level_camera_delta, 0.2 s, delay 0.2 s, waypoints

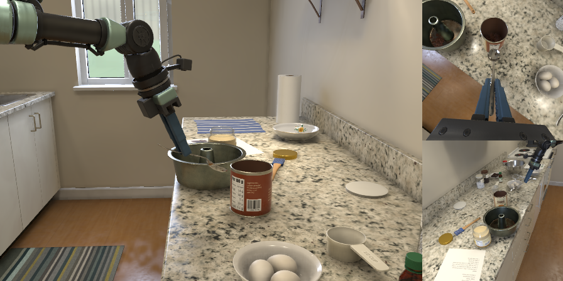R -58 224 778, 34 92 21, 55 -2 -83, 9. Camera 1319, 0 26 97, 100 0 0

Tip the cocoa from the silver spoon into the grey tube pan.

R515536476508510486491
